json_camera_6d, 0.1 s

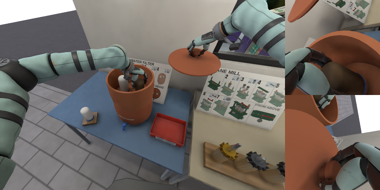R 263 -206 517, 14 32 94, -96 -19 21, 22, tips 13 20 104, 18 56 105, 3 54 105. L -17 -58 555, -1 69 72, -81 43 -41, 57, tips 12 -4 104, 18 -74 105, 4 -74 105. Base. Head 8 38. Camera 655, -2 -69 -72
{"right": {"position": [0.263, -0.206, 0.517], "rotation": [-0.240, 0.929, -0.280, -0.961, -0.186, 0.206], "gripper": 0.022, "thumb": [0.013, 0.020, 0.104], "index": [0.018, 0.056, 0.105], "middle": [0.003, 0.054, 0.105]}, "left": {"position": [-0.017, -0.058, 0.555], "rotation": [0.593, 0.584, -0.554, -0.805, 0.426, -0.413], "gripper": 0.057, "thumb": [0.012, -0.004, 0.104], "index": [0.018, -0.074, 0.105], "middle": [0.004, -0.074, 0.105]}, "base": [0.000, 0.000, 0.000], "head": [0.131, 0.662]}

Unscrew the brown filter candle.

{"right": {"position": [0.263, -0.207, 0.515], "rotation": [-0.241, 0.929, -0.280, -0.961, -0.187, 0.205], "gripper": 0.007, "thumb": [0.013, 0.041, 0.098], "index": [0.017, 0.038, 0.099], "middle": [0.004, 0.047, 0.102]}, "left": {"position": [-0.017, -0.058, 0.555], "rotation": [0.171, 0.709, -0.684, -0.985, 0.130, -0.111], "gripper": 0.057, "thumb": [0.012, -0.005, 0.104], "index": [0.018, -0.075, 0.105], "middle": [0.004, -0.074, 0.105]}, "base": [0.000, 0.000, 0.000], "head": [0.134, 0.661]}
